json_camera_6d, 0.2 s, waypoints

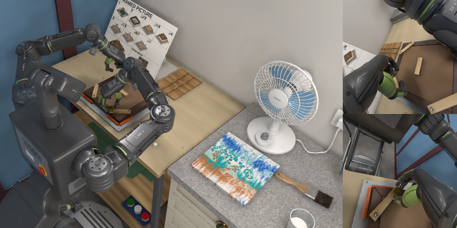R -266 -31 1611, -9 71 70, -93 20 -32, 25, tips 15 27 125, 24 67 125, 6 66 126, -10 40 66, -21 39 59. L -254 -194 1707, -8 71 70, -100 -8 -4, 17, tips 16 -24 107, 17 -70 108, 6 -43 74, -10 -40 66, -21 -39 60. Base. Camera 1191, 8 -71 -70
{"right": {"position": [-0.266, -0.031, 1.611], "rotation": [0.365, 0.678, -0.638, -0.927, 0.200, -0.317], "gripper": 0.025, "thumb": [0.015, 0.027, 0.125], "index": [0.024, 0.067, 0.125], "middle": [0.006, 0.066, 0.126], "ring": [-0.010, 0.040, 0.066], "little": [-0.021, 0.039, 0.059]}, "left": {"position": [-0.254, -0.194, 1.707], "rotation": [-0.026, 0.699, -0.715, -0.996, -0.077, -0.038], "gripper": 0.017, "thumb": [0.016, -0.024, 0.107], "index": [0.017, -0.070, 0.108], "middle": [0.006, -0.043, 0.074], "ring": [-0.010, -0.040, 0.066], "little": [-0.021, -0.039, 0.060]}, "base": [0.000, 0.000, 0.000]}

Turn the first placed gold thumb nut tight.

{"right": {"position": [-0.267, -0.032, 1.610], "rotation": [0.483, 0.645, -0.593, -0.871, 0.286, -0.399], "gripper": 0.018, "thumb": [0.015, 0.028, 0.125], "index": [0.024, 0.062, 0.125], "middle": [0.006, 0.060, 0.126], "ring": [-0.010, 0.040, 0.066], "little": [-0.021, 0.039, 0.059]}, "left": {"position": [-0.254, -0.194, 1.706], "rotation": [-0.027, 0.699, -0.714, -0.996, -0.077, -0.038], "gripper": 0.018, "thumb": [0.016, -0.024, 0.107], "index": [0.017, -0.070, 0.107], "middle": [0.006, -0.044, 0.074], "ring": [-0.010, -0.040, 0.066], "little": [-0.021, -0.039, 0.060]}, "base": [0.000, 0.000, 0.000]}
